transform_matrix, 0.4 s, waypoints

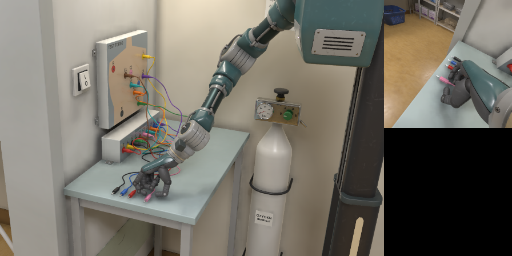R 462 -35 1, 3 34 -94, 100 -7 1, 13, tips 17 27 106, 17 67 108, 6 43 74, -10 40 66, -22 39 59. Base. Camera 222 1074 656, 11 -93 -36, -99 -13 4
matrix: 0.060 0.998 0.029 0.462 0.938 -0.066 0.340 -0.035 0.341 0.007 -0.940 0.001; gripper: 0.013; thumb: 0.017 0.027 0.106; index: 0.017 0.067 0.108; middle: 0.006 0.043 0.074; ring: -0.010 0.040 0.066; little: -0.022 0.039 0.059
base: 0.000 0.000 0.000

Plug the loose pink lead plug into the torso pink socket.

matrix: 0.060 0.998 0.029 0.462 0.938 -0.066 0.340 -0.030 0.341 0.007 -0.940 0.001; gripper: 0.014; thumb: 0.018 0.026 0.106; index: 0.018 0.068 0.107; middle: 0.006 0.043 0.073; little: -0.021 0.039 0.059
